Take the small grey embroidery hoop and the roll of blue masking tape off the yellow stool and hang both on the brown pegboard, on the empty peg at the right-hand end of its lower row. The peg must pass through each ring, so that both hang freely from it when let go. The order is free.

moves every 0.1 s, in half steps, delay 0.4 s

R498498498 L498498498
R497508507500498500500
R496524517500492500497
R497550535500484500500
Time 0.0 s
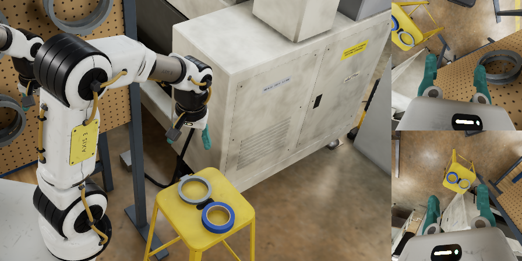C544 R507688437500600500402500518072e462597386 L412697470500600500402500518072e378601414

R498570553500478500495
R497586565502474500500
R494592572502472500500
R494596572502470498500
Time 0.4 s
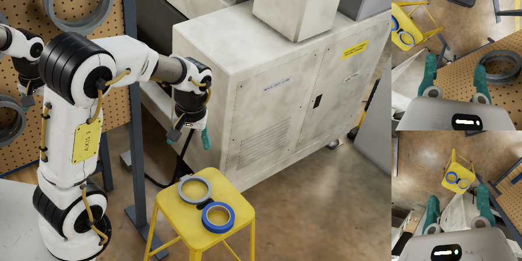C544 R507691440500600500401500515069e463597388 L412697470500600500402500518072e378601414

R494596572502468498496
R494596572504470499500
R494598574504470499500
R494598574502470500500
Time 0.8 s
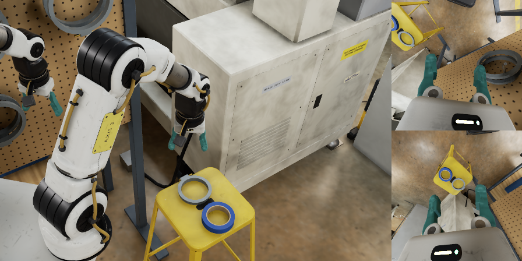C544 R507708453499600499400499497067e473604401 L412697470500600500402500518072e378601414

R494596574502470498496
R494594572502470498500
R494596574504470497500
R494596574504470499500
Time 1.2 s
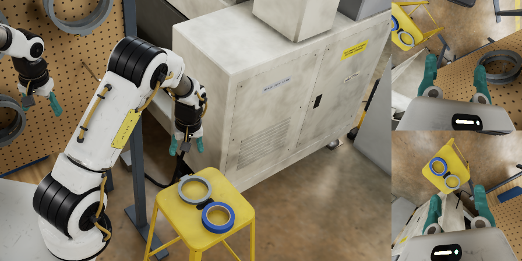C544 R506728467499600499403499477063e482617416 L412697470500600500402500518072e378601414

R496594571504470499497
R497580561502474498500
R497564549502480498500
R496538531504488497500
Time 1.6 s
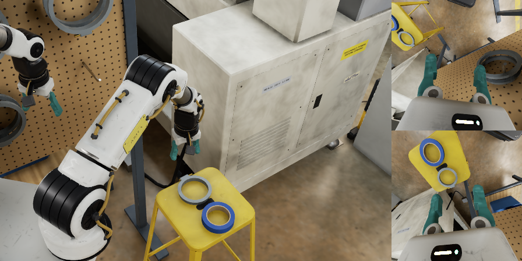C544 R505747481499600499409499458059e486636429 L412697470500600500402500518072e378601414

R496516513504494499500
hold
hold
hold
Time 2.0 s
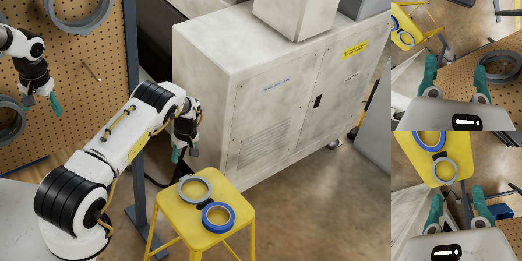C544 R505762493500600499417499444056e485658436 L412697470500600500402500518072e378601414

hold
hold
R498496498
R497494496
hold
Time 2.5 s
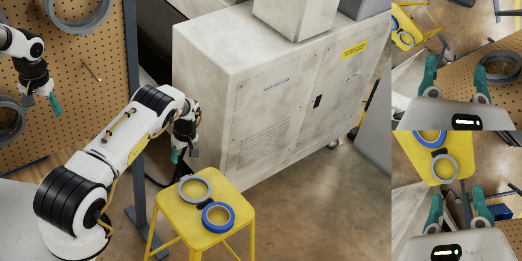C544 R505763494500600500418500443056e485661436 L412697470500600500402500518072e378601414

hold
hold
R498500498 L498500498
R498506498e500512500 L498506498e500508502
R498516498e500522500 L498516498e500520502
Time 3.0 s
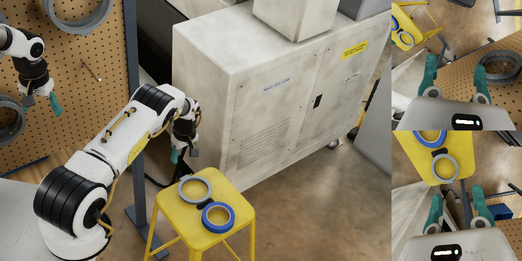C544 R505763494500600500418500443056e485660436 L412697470500600500402500518072e378601414

R500528498e500534500 L498530498e500532502
R500540498e500546500 L498542498e502542502
R498552498e498556500 L498552498e503548506
R498554498e498558500 L497554496e503550506
R498548498e498554500 L497550496e503548504
